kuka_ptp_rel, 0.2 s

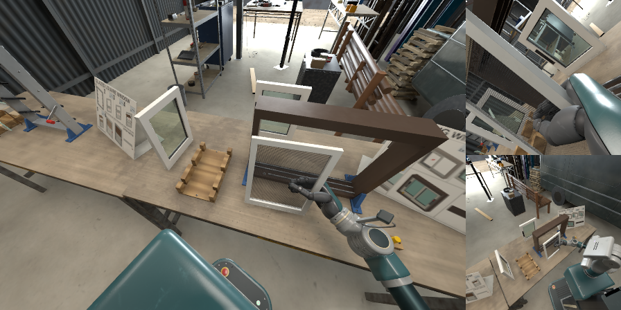R joints 21 49 -47 113 140 -25 1, 418 29 174, -33 94 4, 94 34 -4, 0, tips 16 39 124, 21 50 125, 2 48 124, -12 47 121, -27 48 109. Torso joints 648. Base. Head 36 50. Camera 114 42 604, 51 38 -77, 59 -81 0

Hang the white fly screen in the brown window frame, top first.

PTP_REL {A1 3.04, A2 -0.69, A3 -1.15, A4 -4.28, A5 0.78, A6 -1.04, A7 3.35}
GRIP(0.5)
